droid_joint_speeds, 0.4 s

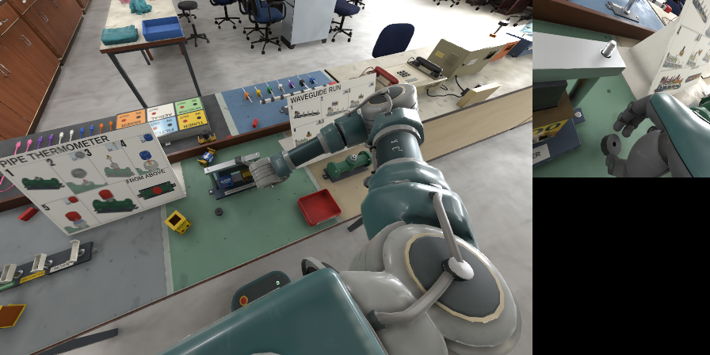R joints 82 47 -121 118 -141 88 -40, 449 -217 47, 1 0 -100, 59 -81 0, 30, tips 15 26 123, 23 71 125, 6 71 124, -10 40 65, -21 39 58. Torso joints 799. Base. Head -24 57. Camera 117 -33 657, 49 -22 -84, -41 -91 0

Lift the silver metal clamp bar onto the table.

[0.24, -0.41, 0.32, -0.20, 1.38, 0.64, 1.29, 0.57, 0.001, 0.001, 0.001, 0.000, 0.000, 0.000, 0.000, 0.000, 0.000, 0.000, 0.000, 0.000, 0.000, 0.000, 0.000, 0.003, 0.000, 0.000, 0.000, 0.00, 0.00]
